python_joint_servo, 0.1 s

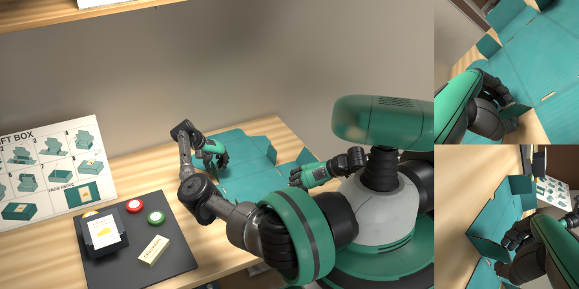R joints 32 64 -54 135 40 -40 -33, 407 -92 921, 65 -2 -76, 2 100 -1, 26, tips 15 26 124, 21 67 125, 4 67 125, -12 68 122, -28 70 109. L joints 74 21 -62 42 98 -77 -80, 615 128 917, 5 0 -100, 2 100 0, 26, tips 15 -26 124, 21 -67 126, 4 -67 126, -13 -68 122, -28 -70 109. Torso joints 298. Base. Camera -448 554 1912, 73 -30 -61, -41 -91 -4
right.servo_j([0.553, 1.114, -0.948, 2.349, 0.692, -0.705, -0.570])
right.gripper.move(0.026)
right.move_thumb(0.015, 0.026, 0.124)
right.move_index(0.021, 0.067, 0.125)
right.move_middle(0.004, 0.067, 0.125)
right.move_ring(-0.012, 0.068, 0.122)
right.move_little(-0.028, 0.070, 0.109)
left.servo_j([1.289, 0.364, -1.087, 0.726, 1.718, -1.352, -1.403])
left.gripper.move(0.026)
left.move_thumb(0.015, -0.026, 0.124)
left.move_index(0.021, -0.067, 0.126)
left.move_middle(0.004, -0.067, 0.126)
left.move_ring(-0.013, -0.068, 0.122)
left.move_little(-0.028, -0.070, 0.109)
torso.move(0.298)
base.move(0.000, 0.000, 0.000)

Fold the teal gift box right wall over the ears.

right.servo_j([0.555, 1.112, -0.949, 2.346, 0.695, -0.705, -0.573])
right.gripper.move(0.017)
right.move_thumb(0.015, 0.031, 0.124)
right.move_index(0.021, 0.064, 0.125)
right.move_middle(0.004, 0.062, 0.125)
right.move_ring(-0.012, 0.062, 0.122)
right.move_little(-0.028, 0.065, 0.109)
left.servo_j([1.288, 0.365, -1.087, 0.727, 1.718, -1.351, -1.403])
left.gripper.move(0.015)
left.move_thumb(0.015, -0.031, 0.124)
left.move_index(0.021, -0.061, 0.126)
left.move_middle(0.004, -0.062, 0.126)
left.move_ring(-0.013, -0.062, 0.122)
left.move_little(-0.028, -0.065, 0.109)
